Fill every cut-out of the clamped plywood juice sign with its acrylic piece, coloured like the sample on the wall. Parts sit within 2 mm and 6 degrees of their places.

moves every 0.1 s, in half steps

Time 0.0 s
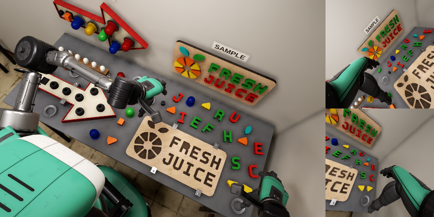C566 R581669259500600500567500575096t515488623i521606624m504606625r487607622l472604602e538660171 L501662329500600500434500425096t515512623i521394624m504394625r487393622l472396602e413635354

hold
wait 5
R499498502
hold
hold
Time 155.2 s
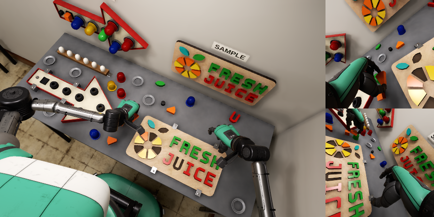C566 R566702307501600501459500591044t515506625i515587626m507543574r490540566l479539560e572655203 L484719336501600502458502409023t515479624i515427625m506455563r490457556l478458551e388671329

L584534432e596536493
L569546442500502500500e579534486
L553540454500504500500
L539524467
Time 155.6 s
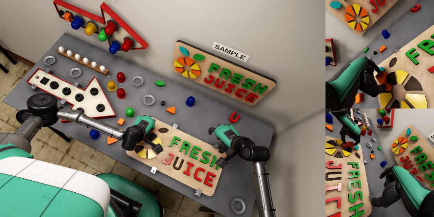C566 R566702307501600501459500591044t515506625i515587626m507543574r490540566l479539560e572655203 L499727323501600502457502410023t515479624i515427625m506455563r490457556l478458551e406678327

L525510479
L514504488
hold
L501500498
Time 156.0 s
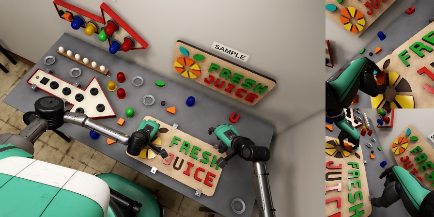C566 R566702307501600501459500591044t515506625i515587626m507543574r490540566l479539560e571655203 L503728320501600502456502410023t515479624i515427625m506455563r490457556l478458551e410680326

hold
hold
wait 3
L500504500510500497500
L500510500517500493500
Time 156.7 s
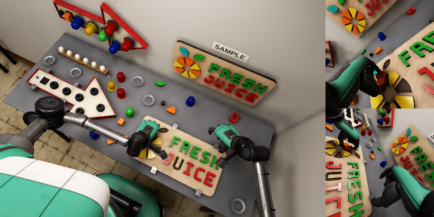C566 R566702307501600501459500591044t515506625i515587626m507543574r490540566l479539560e571655203 L503729320503600506456506410023t515479624i515427625m506455563r490457556l478458551e410680325

L500512497519500491500t500481495
L498508499515498493500
L498506499510498497500
L498506496
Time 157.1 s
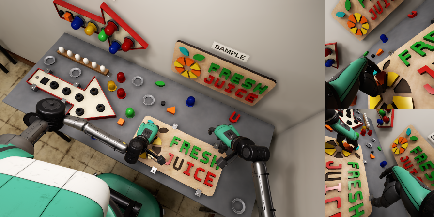C566 R566702307501600501459500591044t515506625i515587626m507543574r490540566l479539560e571655203 L503731320507599515457516411023t514479624i515427625m506455563r490457556l478458551e410681324

L497504493499500502500
L497502493494500501500
L500502497488502503500e499494504
L500504503483502507500
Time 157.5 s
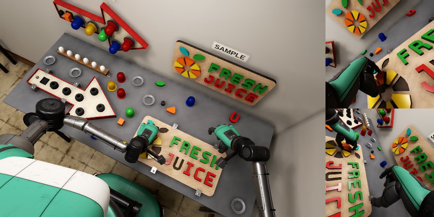C566 R566702307501600501459500591044t515506625i515587626m507543574r490540566l479539560e571655203 L503731319505599509456510411023t514478624i515427625m506455563r490457556l478458551e410681325

L501502506484500508500
L501500506488500506500
L500500503
hold
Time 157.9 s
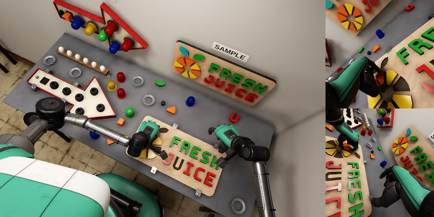C566 R566702307501600501459500591044t515506625i515587626m507543574r490540566l479539560e572655202 L503732319501600502456502410023t514478624i515427625m506455563r490457556l478458551e410681325

hold
hold
hold
Lt501490498i501510498
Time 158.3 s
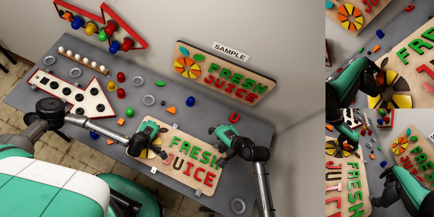C566 R566702307501600501459500591044t515506625i515587626m507543574r490540566l479539560e572655202 L503732319501600502456502410023t514479624i515427625m506455563r490457556l478458551e410681325

Lt501500500i500501500
Lt500501500i500499500
Lt499501500i500499500
L500498500t499501500i500498500
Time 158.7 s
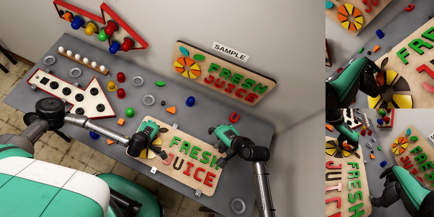C566 R566702307501600501459500591044t515506625i515587626m507543574r490540566l479539560e571655203 L503732319501600502456502410026t514481624i515425625m506455563r490457556l478458551e410681325

Lt500502500i500498500
L500494500t500508500i500493500m500501504r500502503l500502503
L500490500t501507500i500494500m500502507r500501503l500501503
L500476500m500502507r500502506l501502506
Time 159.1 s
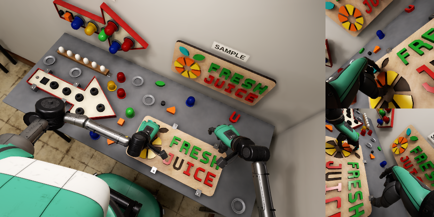C566 R566702307501600501459500591044t515506625i515587626m507543574r490540566l479539560e571655203 L503730319501600502456502410035t514487624i515419625m506456568r490458559l478459553e410680325

L497464500m500500506r500500504l501500504
L487466498500508497500m500500504r500500502l500500503
L472478497496518495500m500500503r500500502l500500502
L451488496491532491500m500500502r500500502e408476515
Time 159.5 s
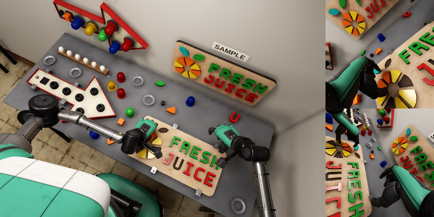C566 R566702307501600501459500591044t515506625i515587626m507543574r490540566l479539560e572655202 L499724319504600500448502414036t515488624i515418625m506457573r490459563l478460558e405678327

L429494496489546487500e370464509
L411498493485558487500r500500502l501500501
L403500491482564487500
L400500492479566488500l500501501
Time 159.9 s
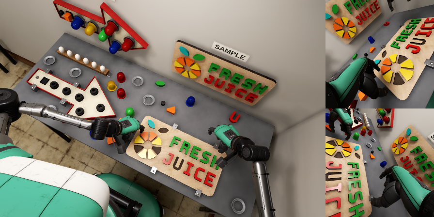C566 R566702307501600501459500591044t515506625i515587626m507543574r490540566l479539560e571655203 L480724317509599487418500443036t515488624i515418625m506457574r490459565l479460559e376669327

L403504491478566489500r500501501l500501501
L414510497480560490500
L426516500483552493500
L441516499485542497500
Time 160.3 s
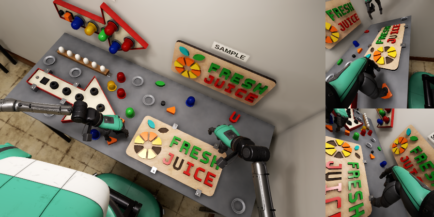C566 R566702307501600501459500591044t515506625i515587626m507543574r490540566l479539560e571655202 L463727316505596471402500481036t515488624i515418625m506457574r490460566l478461560e356657319

L455512497487532498500
L471506499491520499500
L484502501496512499500
L493500500
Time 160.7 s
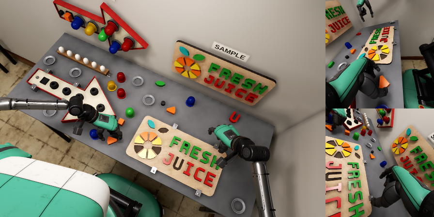C566 R566702307501600501459500591044t515506625i515587626m507543574r490540566l479539560e572655202 L457728315502594466400500494036t515488624i515418625m506457574r490460566l478461560e354656318

L498500499
hold
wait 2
L497508500
L497518500500500497500
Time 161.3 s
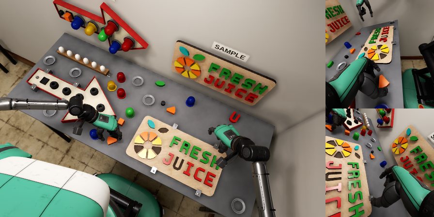C566 R566702307501600501459500591044t515506625i515587626m507543574r490540566l479539560e571655203 L457729315502594466400500495036t515488624i515418625m506457574r490460566l478461560e354656318

L497524500
L500522500e506502505
L500518500
L500510500
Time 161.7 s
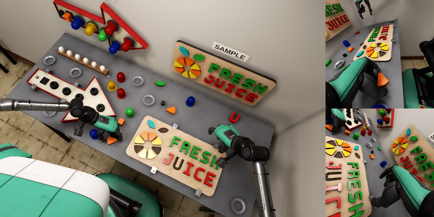C566 R566702307501600501459500591044t515506625i515587626m507543574r490540566l479539560e571655202 L457733315503594465400501495036t515488624i515418625m506457574r490460566l478461560e355657318

L500506500
hold
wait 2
Lt500494500i500506500
Lt500489500i500511500
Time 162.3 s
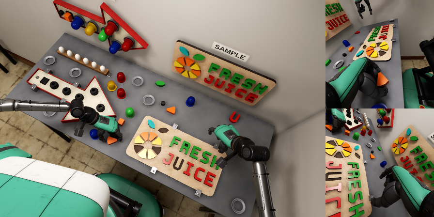C566 R566702307501600501459500591044t515506625i515587626m507543574r490540566l479539560e571655203 L457734315503594465400501495035t515487624i515420625m506457574r490460566l478461560e355657318

Lt500492500i500508500
Lt501495500i501505500m500500499l500500499
Lt501489498i502511498m500500497r500500497l501500498
Lt501482496i502518496l501500497
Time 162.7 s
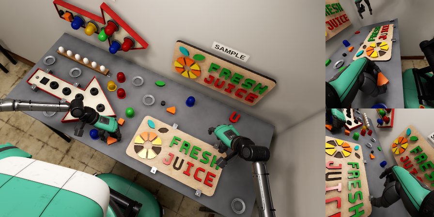C566 R566702307501600501459500591044t515506625i515587626m507543574r490540566l479539560e571655203 L457734315503594465400501495024t515480624i515427625m506457573r490460565l479461559e355657318

L500490500t501482496m500500497r500500497
L498472499t501481496i502520495m500500497r500500497l501499497
L507462497500498500500m500500497r500500497
L522464494500494500500m500500497r500500497l500500498
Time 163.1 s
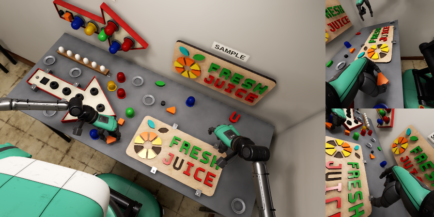C566 R566702307501600501459500591044t515506625i515587626m507543574r490540566l479539560e571655203 L457729315503594465400501494022t515479624i515428625m506456569r490460561l479460555e354656318

L544472487500488500500m500500497r500500497l500500498
L571476480500482500500
L589488476500478500500t502480495m500500497r500499498l500499498
L597508472500474500500
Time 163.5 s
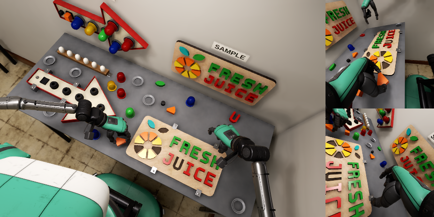C566 R566702307501600501459500591044t515506625i515587626m507543574r490540566l479539560e571655202 L471724311507594466402501482022t515479624i515428625m506456566r490460558l479460553e362658323

L588518475500476500500
L568516480501480498500m500499498r499499499l500499499
L545510488501486498500
L525504493
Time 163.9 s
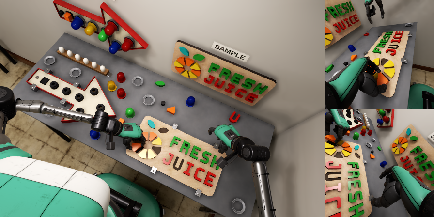C566 R566702307501600501459500591044t515506625i515587626m507543574r490540566l479539560e571655203 L486727307512594467405501469022t515479624i515428625m506456563r490458557l478459552e374666327

L511502495500496500500r500499499l500499499e511502505
hold
hold
hold
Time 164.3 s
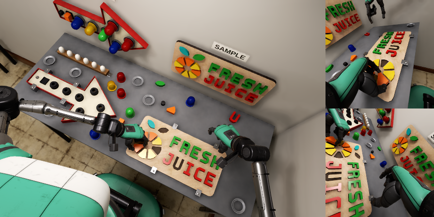C566 R566702307501600501459500591044t515506625i515587626m507543574r490540566l479539560e572655202 L487728307513594468406501467023t515479624i515428625m506455563r490458556l478458551e375667328

hold
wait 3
L499504502497502508500
L499510502494502518500
L502512501493500520500
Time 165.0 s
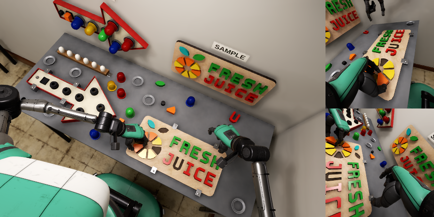C566 R566702307501600501459500591044t515506625i515587626m507543574r490540566l479539560e572655202 L487729307507594466405495468023t515479624i515428625m506455563r490458556l478458551e378666329

L503510500494500515500
L502506501
L502506501
L503504502501500498500
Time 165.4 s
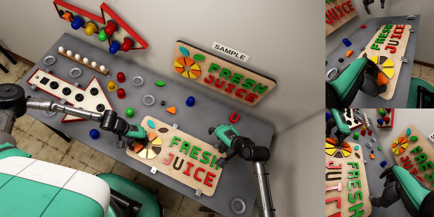C566 R566702307501600501459500591044t515506625i515587626m507543574r490540566l479539560e572655203 L487731307500593463406488468023t515479624i515428625m506455563r490458556l478458551e381666330

L506502502502500497500
L503500500505500489500
L498502499506500482500
L494502498506500482500
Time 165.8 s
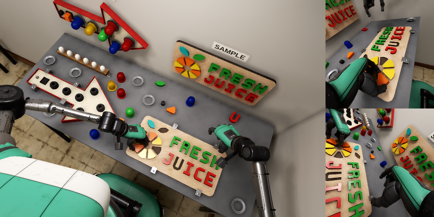C566 R566702307501600501459500591044t515506625i515587626m507543574r490540566l479539560e572655203 L488731307507594466405495468023t515479624i515428625m506455563r490458556l478458551e379667328

L494500498504500488500
L497500500502500494500
hold
hold
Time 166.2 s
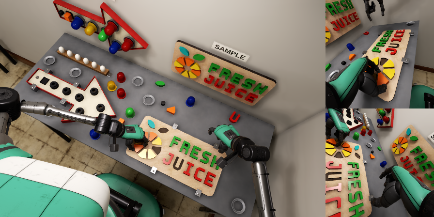C566 R566702307501600501459500591044t515506625i515587626m507543574r490540566l479539560e572655202 L488731307513594468405502468023t515479624i515428625m506455563r490458556l478458551e376668327

L498500499
hold
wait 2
Lt500490498i501510498
L500500500502500501500t500501500i500501500
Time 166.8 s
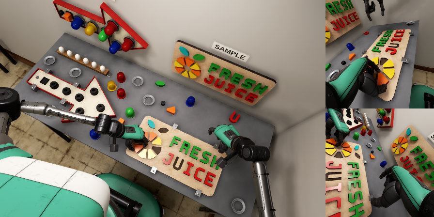C566 R566702307501600501459500591044t515506625i515587626m507543574r490540566l479539560e572655202 L487731307512594468405501468023t515479624i515428625m506455563r490458556l478458551e376668327

Li500499500
Lt500501500i500499500
Lt500501500i500498500
Lt500502500i500498500
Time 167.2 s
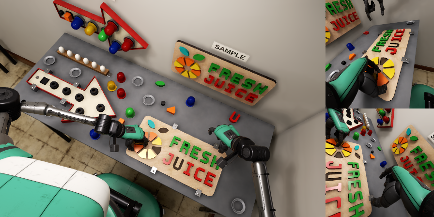C566 R566702307501600501459500591044t515506625i515587626m507543574r490540566l479539560e572655202 L487732307512594468405501468026t515481624i514425625m506455563r490458556l478458551e376668327

L500496500t500507500i500493500m500501504r500500503l500502503
L500490500m500502507r500501504l500501503
L500476500m500501509r500503504l501502505
L502464501r500501505
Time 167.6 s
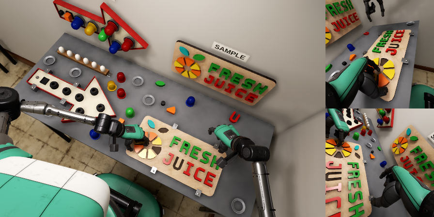C566 R566702307501600501459500591044t515506625i515587626m507543574r490540566l479539560e572655202 L488729307512594468405501468035t515488624i514419625m506457569r490459560l478460554e376667327

L507468510502502501500m500499504l500500503
L519476521504506501500m500499502r500500504l500500503
L533486539508510503500m500500502r500500502l500500502
L548492557512514504500r500500502e554482524
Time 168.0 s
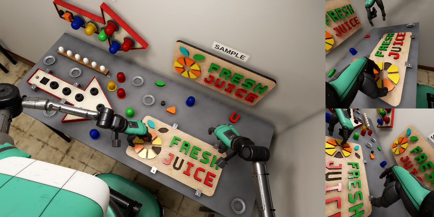C566 R566701307501600501459500591044t515506625i515587626m507543574r490540566l479539560e572655202 L491724312510595471404501472036t515488624i514419625m506456574r490460565l478460558e380665330

L557496571514518505500l501500501
L562498577516520505500r500500501
L565498581518520503500
L565498581518520503500l500501501
